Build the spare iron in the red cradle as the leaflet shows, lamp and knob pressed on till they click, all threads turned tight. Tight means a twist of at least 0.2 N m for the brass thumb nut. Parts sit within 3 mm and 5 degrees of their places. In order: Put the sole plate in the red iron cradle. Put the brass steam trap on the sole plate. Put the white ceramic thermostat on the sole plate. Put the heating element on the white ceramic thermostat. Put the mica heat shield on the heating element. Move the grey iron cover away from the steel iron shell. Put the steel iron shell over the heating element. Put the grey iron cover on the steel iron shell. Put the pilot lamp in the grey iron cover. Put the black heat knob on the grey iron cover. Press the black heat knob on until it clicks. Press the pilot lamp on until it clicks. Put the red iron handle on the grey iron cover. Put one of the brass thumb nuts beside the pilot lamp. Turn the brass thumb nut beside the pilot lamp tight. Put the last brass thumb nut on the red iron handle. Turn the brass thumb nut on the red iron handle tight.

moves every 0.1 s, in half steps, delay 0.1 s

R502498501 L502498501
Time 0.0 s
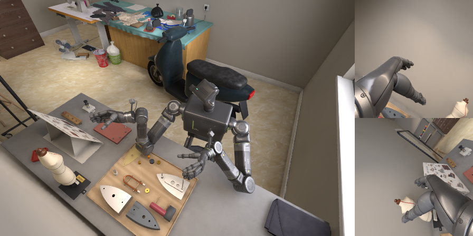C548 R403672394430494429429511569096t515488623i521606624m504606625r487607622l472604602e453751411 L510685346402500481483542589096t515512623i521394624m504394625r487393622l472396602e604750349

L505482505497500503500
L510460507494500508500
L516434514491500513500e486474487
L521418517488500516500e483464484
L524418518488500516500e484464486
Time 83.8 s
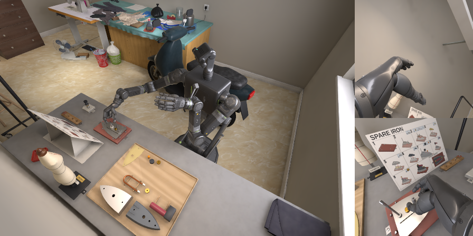C548 R384745461512569429401502486020t515522624i515572625m507544574r490540566l478539559e449740556 L481646418403484517507549587096t515512623i521394624m504394625r487393622l472396602e540745427

hold
hold
hold
Rt500499500i500501500m500500501
Rt499493501i500508502m499500509r500499503l501499501
Rt499481502i502520502m498511532r500500522l502496511
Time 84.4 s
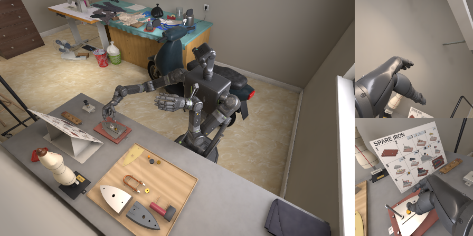C548 R384741461512569429401503486021t515522625i515572625m507544574r490540566l478539559e448738556 L481646418403484517507549587096t515512623i521394624m504394625r487393622l472396602e540745427

Rt500471500i502525500m497540548r498523549l500507536
Rt501472497i504524497m498553541r496555552l495538547
Ri505516497m499550521r497567532l491566531
Rt500492498m500530503r500545509l493553511
R504496499i502503499m500514499r501520498l498528497
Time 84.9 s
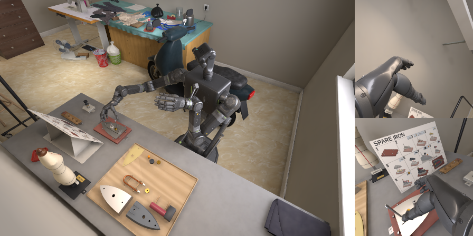C548 R384741461512569429401503486096t516489623i520604625m504597626r486595624l473584609e448738556 L481646418403484517507549587096t515512623i521394624m504394625r487393622l472396602e540745427

Rr501506499l501509496
Rl501506497
R501484498504498501500l500506497
R503456495509494504500l499503498
R506424490517492508500l499501499
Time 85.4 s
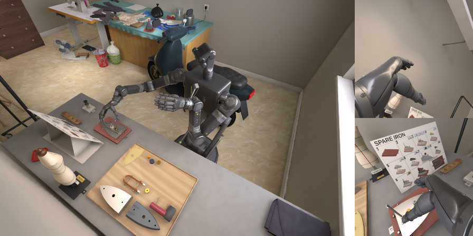C548 R384739461513571430401503485096t515488623i521606624m503606625r488607622l472604602e448738556 L481646418403484517507549587096t515512623i521394624m504394625r487393622l472396602e540745427

R508400485524490510500
R508396485526488509500l500499501
R505410488521490507500
R506438492514492504500
R505468496l500501499
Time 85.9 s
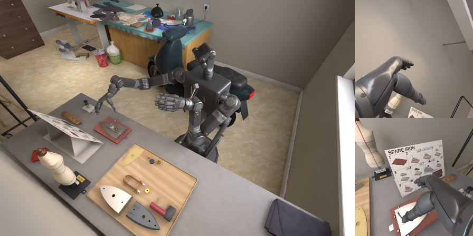C548 R385718458513582445403499477096t515488623i521606624m503606625r488607622l472603603e438725547 L481646417403484517507549587096t515512623i521394624m504394625r487393622l472396602e540745427

hold
Rl500502499
Rl500501500
hold
hold
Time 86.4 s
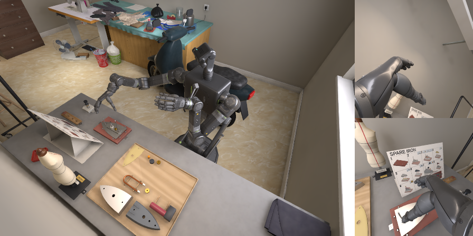C548 R385716458513583446403499476096t515488623i521606624m503606625r488607622l472605602e437722545 L481646418403484517507549587096t515512623i521394624m504394625r487393622l472396602e540745427

hold
R504498499
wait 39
L518486482499494502500e513492465
L535474463497488505500e530480429
L554462443496482507500e548468397
L564456434494478510500e559458387
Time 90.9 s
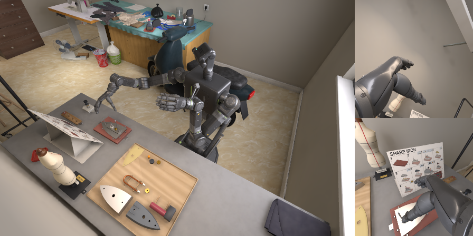C548 R385716458513583446403499476096t515488623i521606624m503606625r488607622l472604602e437722545 L484644414402483514503550587096t515512623i521394624m504394625r487393622l472396602e543743421

L570452430495476512500e572450386
L570450432495476512500e579446398
L573448434493476512500e568454425
L578448436493476510500e548466451
L579452440493476510500e534476467
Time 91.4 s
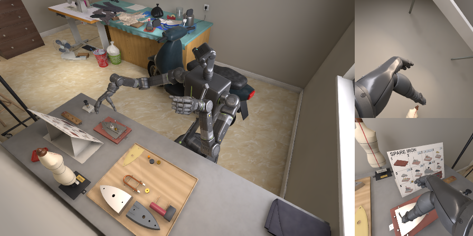C548 R385716458513583446403499476096t515488623i521606624m503606625r488607622l472604602e437722545 L500632397403474496482553583096t515512623i521394624m504394625r487393622l472396602e560732396

L584450445493474510500e533476470
L588452450493472510500e535476471
L594450457490472509500
L595452461490474509500
L596452464490474509500
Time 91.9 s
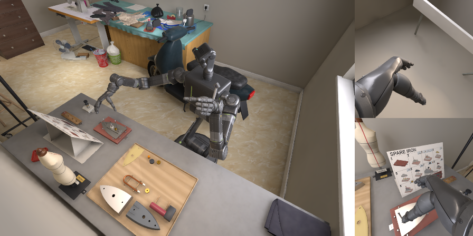C548 R385716458513583446403499476096t515488623i521606624m503606625r488607622l472604602e437722545 L520620383409466477461556573096t515512623i521394624m504394625r487393622l472396602e569725388

L595454469490474509500e541474476
L590456472490476509500e542474480
L575462479492480509500e535478484
L558470486493484506500
L533484493
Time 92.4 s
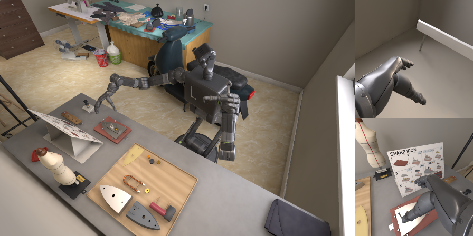C548 R385716458513583446403499476096t515488623i521606624m503606625r488607622l472604602e437723545 L542609375418457463443558558096t515512623i521394624m504394625r487393622l472396602e579719382

L514494498
hold
hold
hold
hold
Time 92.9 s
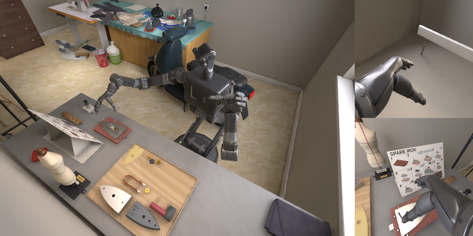C548 R385716458513583446403499476096t515488623i521606624m503606625r488607622l472604602e437723545 L546608374420456460441559555096t515512623i521394624m504394625r487393622l472396602e581718382

hold
L505496503
hold
hold
L504498501
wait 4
B500500502
B502501511
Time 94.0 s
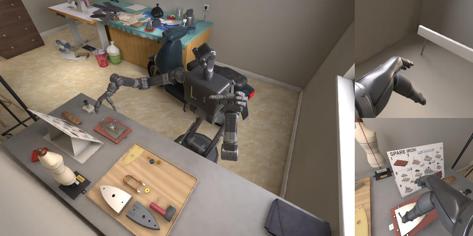C548 R385716458513583446403499476096t515488623i521606624m503606625r488607622l472604602e437723545 L546607375420456460441559555096t515512623i521394624m504394625r487393622l472396602e581717382

B504503524
B506505540
B508506552
B509507563
B510508570
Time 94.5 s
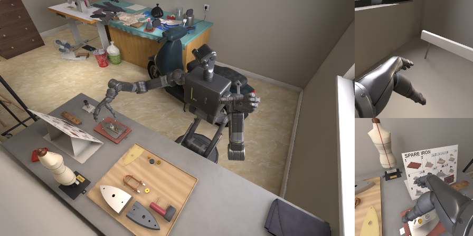C548 R391716437518583447406499466096t515488623i521606624m503606625r488607622l472604602e433723529 L559607371424456452435559549096t515512623i521394624m504394625r487393622l472396602e593718382

B511508574
L505498503 B512509576
B511509575
B510508570
B509507562
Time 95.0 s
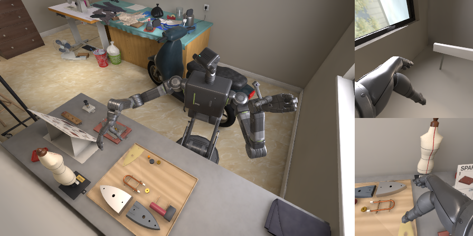C548 R414717387532583454419499442096t515488623i521606624m503606625r488607622l472604602e431723487 L594607368439456434425559530096t515512623i521394624m504394625r487393622l472396602e624718388

B508506553
B506504539
B504502525
B502501511
hold
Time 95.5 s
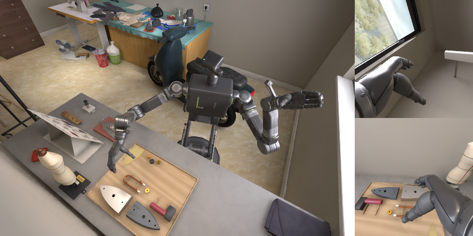C548 R436716359539583461430499429096t515488623i521606624m503606625r488607622l472604602e435723461 L617607372452456424421559516096t515512623i521394624m504394625r487393622l472396602e642717396

hold
hold
hold
hold
hold
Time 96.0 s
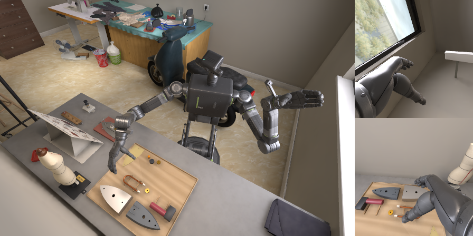C548 R436716359539583461430499429096t515488623i521606624m503606625r488607622l472604602e435723460 L617607372452456424421559516096t515512623i521394624m504394625r487393622l472396602e643717396

hold
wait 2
R506520498506496507500t500509501i500491501m501495500r500496500l500497502 L503498503
R509548495513492515500t500514501i500485501m501489500r500490500l500493504
R514576490519488524500t500515501i500485501m500487500r500489500l500492504
R515588487521484529500t500506500i500494500m500488500r500489500l501491504
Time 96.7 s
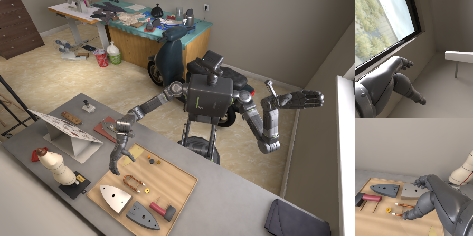C548 R437723359535588466432499426083t515498624i521594625m504599625r488600622l472600605e435723460 L617607372452456424421559516096t515512623i521394624m504394625r487393622l472396602e643717396

R518596484523484531500t500505500i500497500m500495500r500496500l501493503
R519600486523484531500i500498500m500500501r500495500l500498501
R519602486523484529500t500509500i500495500m500500501r500496500l500497501
R518604489523484529500t500501500i500499500m500498500
R512590492517488522500t500499500
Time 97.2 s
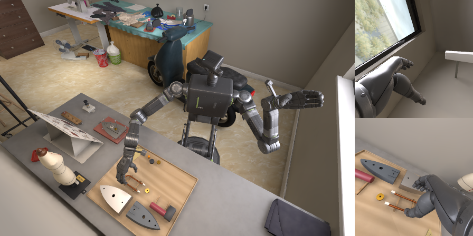C548 R440748356515598488444498417067t515507624i521587625m504592626r488590622l472592608e439727456 L617607372452456424421559516096t515512623i521394624m504394625r487393622l472396602e643717396

R507566496510494514500
R504534499m500499500
R502512501l500499500
hold
Rl500499501
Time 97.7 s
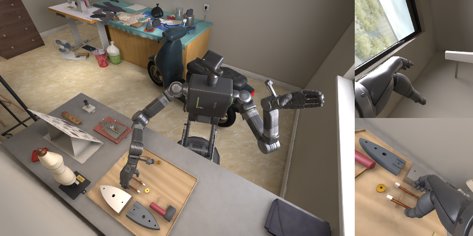C548 R441760355506600495448499415069t515505624i521588625m504589625r488589622l473590609e442731455 L617607372452456424421559516096t515512623i521394624m504394625r487393622l472396602e643717396

hold
hold
Rl500501500
R499496502
hold
hold
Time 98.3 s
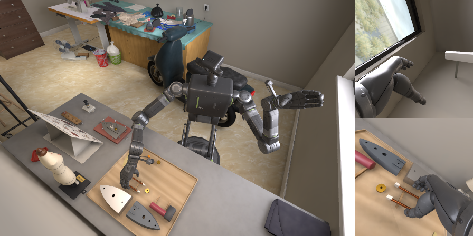C548 R441760355506600495447499415069t515505624i521588625m504589625r488589622l472591609e442731455 L617607372452456424421559516096t515512623i521394624m504394625r487393622l472396602e643717396

hold
hold
Re508510498
Re517522493
Re526532490
Re526530490
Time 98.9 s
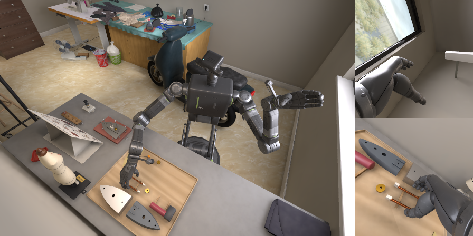C548 R441760355507600495447499415069t515505624i521588625m504589625r488589622l472591609e443733454 L617607372452456424421559516096t515512623i521394624m504394625r487393622l472396602e643717396

hold
hold
hold
R500512500
R502526499
R502532501500498500500
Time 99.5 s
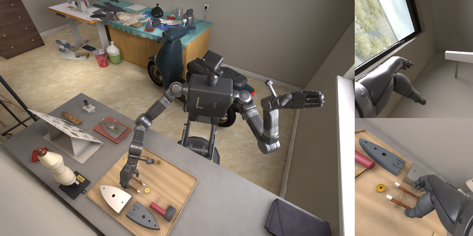C548 R441760355506600495447499415069t515505624i521588625m504589625r488589622l472591609e447737453 L617607372452456424421559516096t515512623i521394624m504394625r487393622l472396602e643717396

R502524499
R501518502
R501516502
R501508502
hold
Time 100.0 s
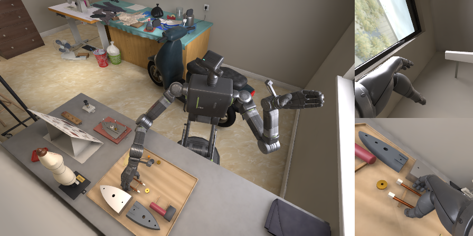C548 R441767355506600495448499414069t515505624i521588625m504589625r488589622l472591609e448739455 L617607372452456424421559516096t515512623i521394624m504394625r487393622l472396602e643717396

hold
hold
Rt500505500i500494500m500495500r500496500l500495500
Rl500495500
Rt500505500i500494500m500495500r500496500l500496500
Rt500505500i500495500m500495500r500495500l500501499
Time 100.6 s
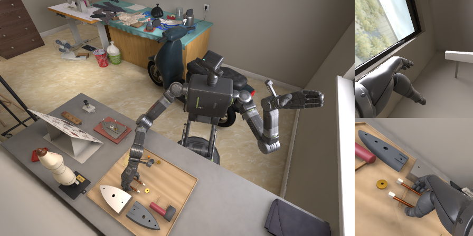C548 R441767355506600495448499414060t515509624i521583625m504585625r488586622l473584611e448739455 L617607372452456424421559516096t515512623i521394624m504394625r487393622l472396602e643717396

Rt500505500i500495500m500495500r500495500l499503498
Ri500495500m500495500r500495500
Rt500499500i500500501m500495500r500495500l499508498
Rt500504500i500499500m500499500r500494500
Rt500511499i500495499m500499499
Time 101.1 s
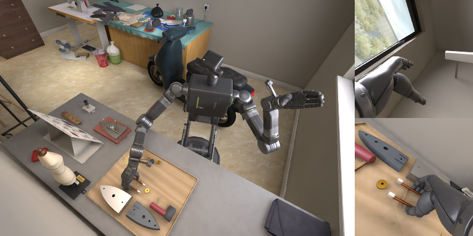C548 R441767355506600495448499414055t515510624i521580626m504579626r488579622l473586610e448739455 L617607372452456424421559516096t515512623i521394624m504394625r487393622l472396602e643717396

Rt501519498i500491499m500498499r500498499l500502499
Rt501520498m500497499r500498499
Ri500491499m500495499
Ri500489499l500498501
Rt500518497
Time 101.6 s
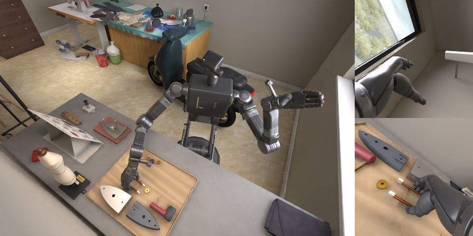C548 R441767355507600495448499414052t516513624i521580625m504580625r488579622l473590609e448739455 L617607372452456424421559516096t515512623i521394624m504394625r487393622l472396602e643717396

hold
R501496502l500501500
R498484507
R492470517
R479458543
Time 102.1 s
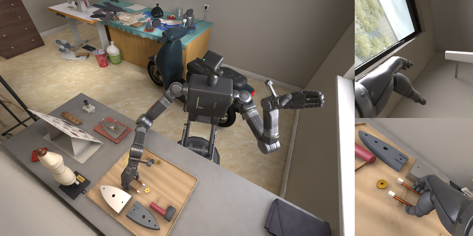C548 R441766355507600495448499414052t516513624i521579626m504580625r488579622l473588610e448739455 L617607372452456424421559516096t515512623i521394624m504394625r487393622l472396602e643717396

R466454570
R457454591
R455452596500498500500
R454452600t499518497
R453452599
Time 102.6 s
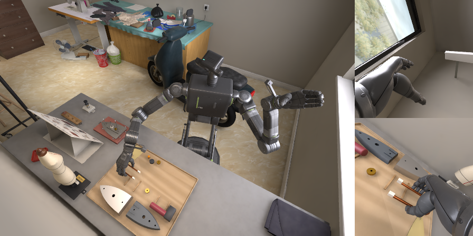C548 R431756374506600495448499414052t516513624i521579626m504580625r488579622l473588609e438736469 L617607372452456424421559516096t515512623i521394624m504394625r487393622l472396602e643717396

R451452599
R451450599
R453450599
R455450598500498500500
R455450598e503488576
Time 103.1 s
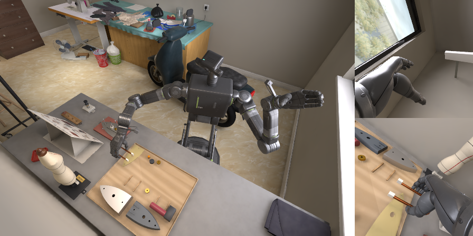C548 R419744397506600495449499414052t515513624i521579626m504579625r488579622l473588609e429725493 L617607372452456424421559516096t515512623i521394624m504394625r487393622l472396602e643718396

R455450598
R453454599
R453454597
R453454597502498499500
R451452599
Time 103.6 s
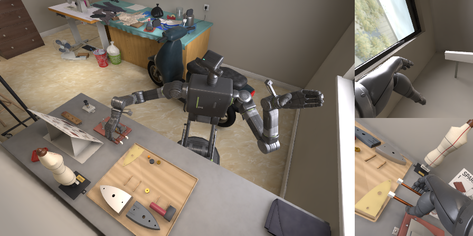C548 R407733421506600494450498414052t515513624i521579626m504579625r488579622l473588609e432727507 L617607372452456424421559516096t515512623i521394624m504394625r487393622l472396602e643718396

R453454599
R453456599
R453464599
R453480599e507498525
R460522584502498499500e519512538
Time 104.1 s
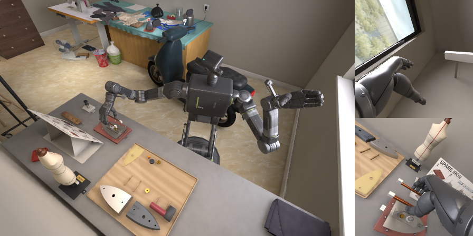C548 R395722445506600494450498413052t515513624i521579626m504579625r488579622l473588609e435730512 L617607372452456424421559516096t515512623i521394624m504394625r487393622l472396602e643718396

R471564565e534532538
R483598536
R494610514
R500614500
R502608499
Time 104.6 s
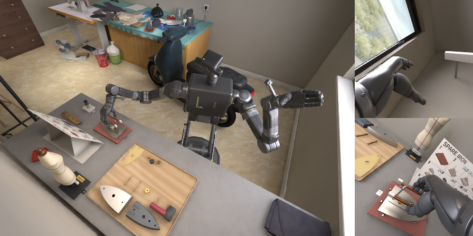C548 R389741456507600495451499413052t515513624i521579626m504579625r488579622l473588609e443738519 L617607373452456424421559516096t515512623i521394624m504394625r487393622l472396602e643718396

R502588499
R502566499
R501534498
R501512498
hold
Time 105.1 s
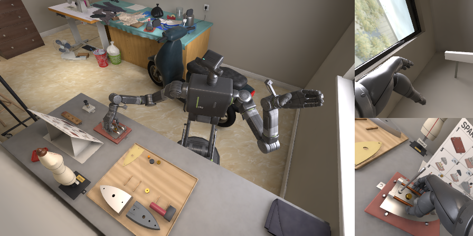C548 R390759456507600495451499413052t515513624i521579626m504579625r488579622l473588609e451747521 L617607373452456424421559516096t515512623i521394624m504394625r487393622l472396602e643718396

R502496499
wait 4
R503496497
hold
hold
hold
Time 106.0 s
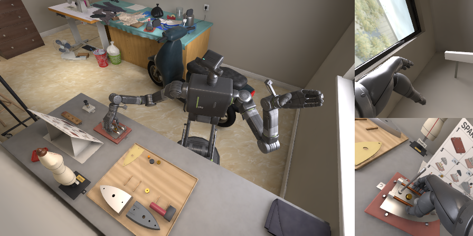C548 R390759456507600495451499413052t515513624i521579626m504579625r488579622l473588609e451747521 L617607373452456424421559516096t515512623i521394624m504394625r487393622l472396602e643718396

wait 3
R495496504500502500500
R488496508499504498500
R484496509
R488496508499502498500
R493496504
